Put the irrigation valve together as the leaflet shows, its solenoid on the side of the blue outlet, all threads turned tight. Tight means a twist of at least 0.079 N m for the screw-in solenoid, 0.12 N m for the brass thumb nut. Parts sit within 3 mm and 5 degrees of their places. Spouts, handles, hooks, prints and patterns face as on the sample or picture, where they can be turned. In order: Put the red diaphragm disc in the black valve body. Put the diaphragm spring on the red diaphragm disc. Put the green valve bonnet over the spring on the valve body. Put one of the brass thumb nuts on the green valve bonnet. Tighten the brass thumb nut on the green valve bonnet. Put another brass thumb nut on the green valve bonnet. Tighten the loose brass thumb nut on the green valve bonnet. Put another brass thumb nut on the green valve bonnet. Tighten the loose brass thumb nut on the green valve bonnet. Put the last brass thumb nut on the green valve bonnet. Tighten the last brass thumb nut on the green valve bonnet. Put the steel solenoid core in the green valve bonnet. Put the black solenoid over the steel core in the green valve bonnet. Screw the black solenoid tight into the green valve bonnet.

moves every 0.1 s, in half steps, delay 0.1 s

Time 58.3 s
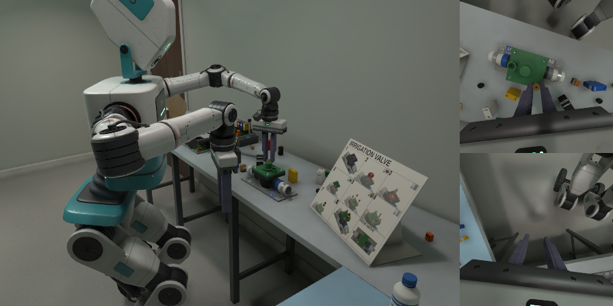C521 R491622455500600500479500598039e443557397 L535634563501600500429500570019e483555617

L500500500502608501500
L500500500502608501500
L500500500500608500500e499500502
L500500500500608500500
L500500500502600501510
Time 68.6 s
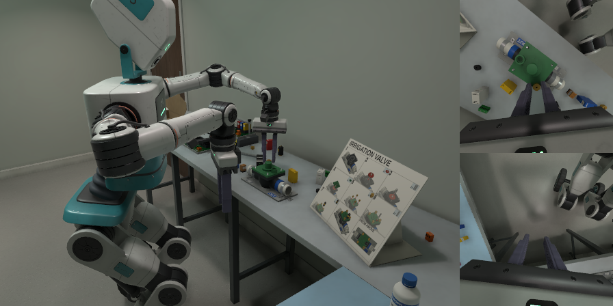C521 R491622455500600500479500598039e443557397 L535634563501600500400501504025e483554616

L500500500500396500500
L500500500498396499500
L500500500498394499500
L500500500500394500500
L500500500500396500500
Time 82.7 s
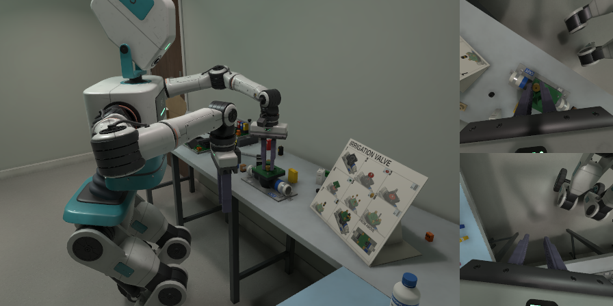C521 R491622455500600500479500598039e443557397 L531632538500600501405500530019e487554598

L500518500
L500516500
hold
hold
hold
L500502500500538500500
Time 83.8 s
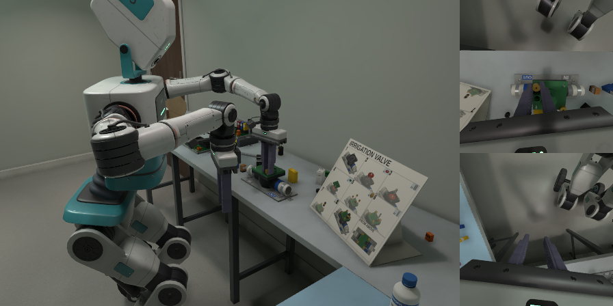C521 R490622455500600500479500598039e443557397 L531635538500600500443500582019e487557598

hold
hold
hold
L500498500e498490499
L501494498
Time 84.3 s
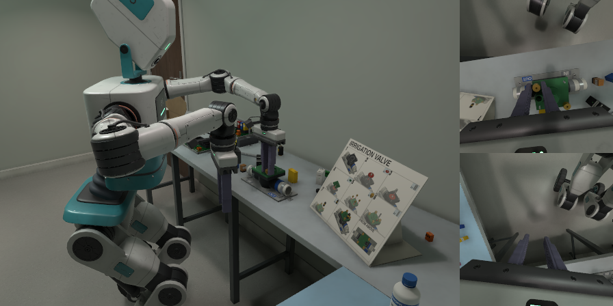C521 R490622455500600500479500598039e443557397 L531635538499600500446499584026e487557598

L501488498500494500500
L500492500500458500500
L499498502500420500500
L499500502500404500500
L502500501500408500500
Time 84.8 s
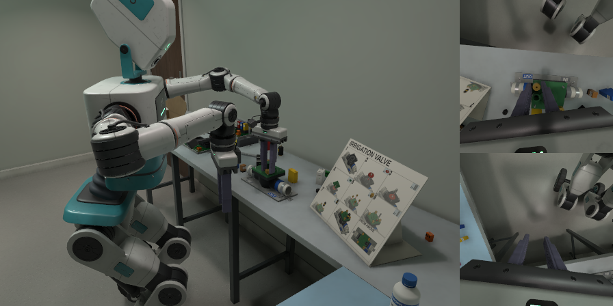C521 R491622455500600500479500598039e443557397 L531634538499600500417499555026e487555598

L500500500500442500500
hold
hold
L502500501500500500489
hold
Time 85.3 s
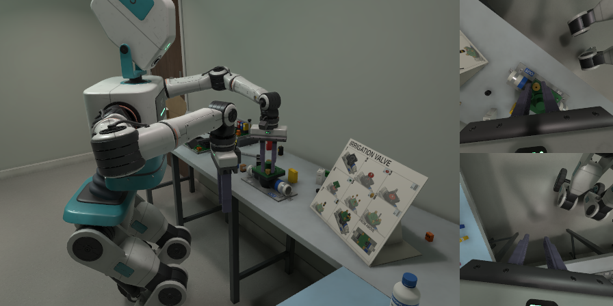C521 R491622455500600500479500598039e443557397 L531634538499600500403499523026e487554598

hold
hold
hold
hold
L500500500500506500500
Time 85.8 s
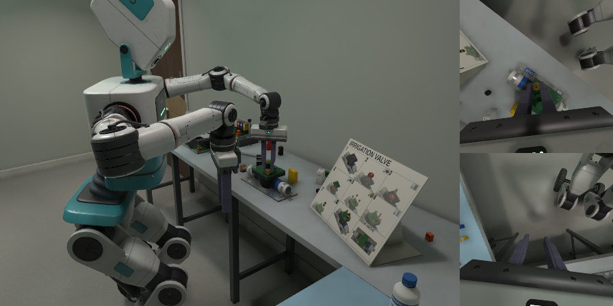C521 R490622455500600500479500598039e443557397 L531634538499600500403499523018e487555598

L500500500500540500495
L500500500500574500500
L500500500500588500500
L500500500500592500500
L500500500500592500500
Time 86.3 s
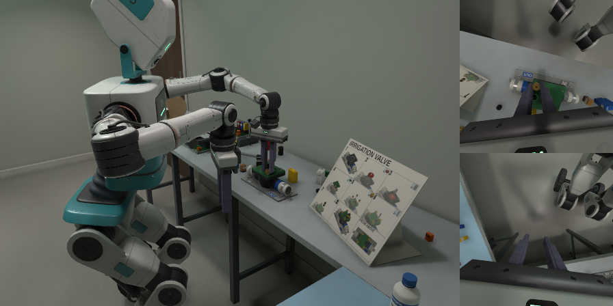C521 R491622455500600500479500598039e443557397 L531634538500600500430499571018e487557598

L500500500500592500500e500500500
L500500500500592500500
L500500500500584500510
L500500500500552500507
L500500500500518500500
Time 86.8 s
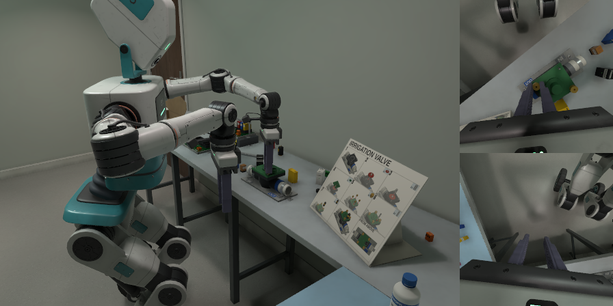C521 R491622455500600500479500598039e443557397 L531634538500600500504500600018e487558598

hold
hold
hold
L500500500500492500500
L500500500500460500500
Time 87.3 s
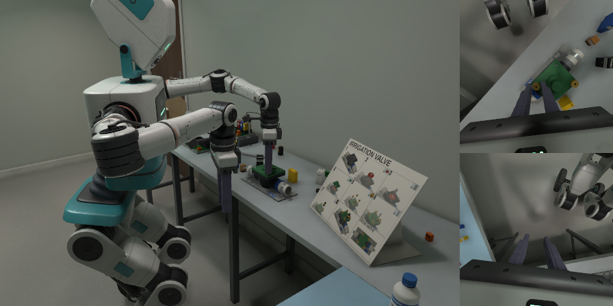C521 R490622455500600500479500598039e443557397 L531634538500600500507500600025e487558598

L500500500500426500500
L498500499500412500500
L500500500500410500500
L500500500500408500500
L500500500500408500500e497488501
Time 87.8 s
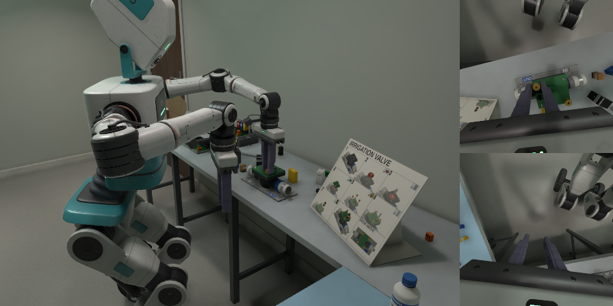C521 R490622455500600500479500598039e443557397 L531634538500600500439499579025e487556598

L500500500500408500500
L500500500500416500500
L500500500500448500500
hold
hold
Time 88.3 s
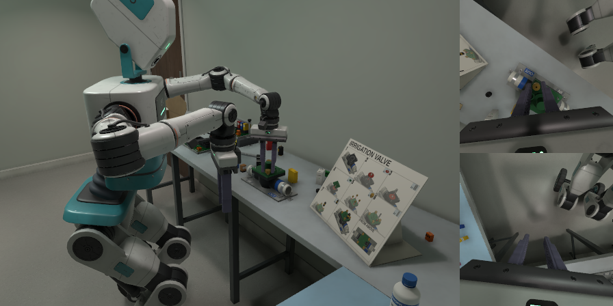C521 R491622455500600500479500598039e443557397 L531634538499600500403499523025e487555598

L500500500500500500489
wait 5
L500500500500500500495
hold
hold
L500500500500540500500
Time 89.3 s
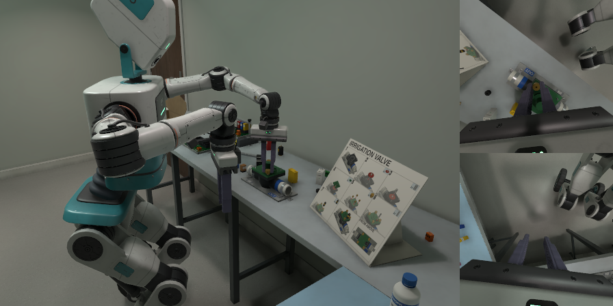C521 R491622455500600500479500598039e443557397 L531634538499600500403499523019e487555598

L500500500500578500500
L500500500500590500500
L500500500500592500500
L500500500500592500500
L500500500500592500500
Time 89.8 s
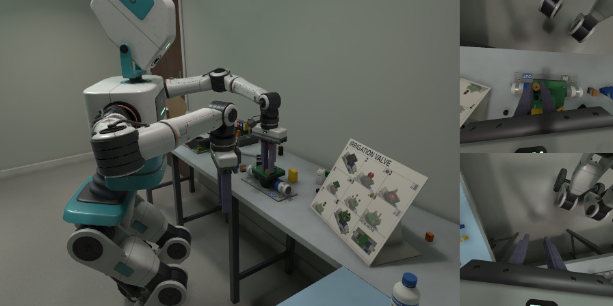C521 R491622455500600500479500598039e443557397 L531634538500600501444499583019e487557598

L500500500500592500500e499500502
L500500500499584502510
L500500500499552502507
hold
hold
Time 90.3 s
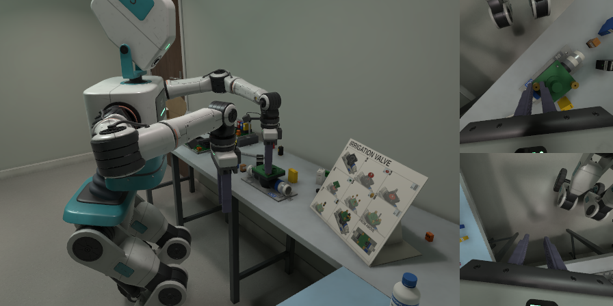C521 R490622455500600500479500598039e443557397 L531634538499600500508500600021e487558598

L500500500500494500500
L500500500500460500500
L500500500501426498500
L500500500501412498500
L500500500500408500500
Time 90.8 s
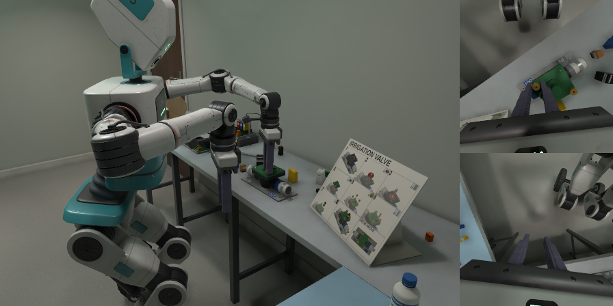C521 R491622455500600500479500598039e443557397 L531634538500600501470499595026e487557598

L500500500500408500500
L500500500500408500500
L501500498500408500500e498486496
L501500498500416500500
L500500500500448500500
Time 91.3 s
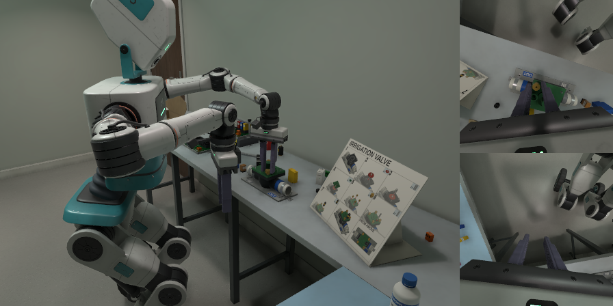C521 R491622455500600500479500598039e443557397 L531634538499600500407499538026e487554597

L499500502
hold
L500500500500500500489
hold
L500500500
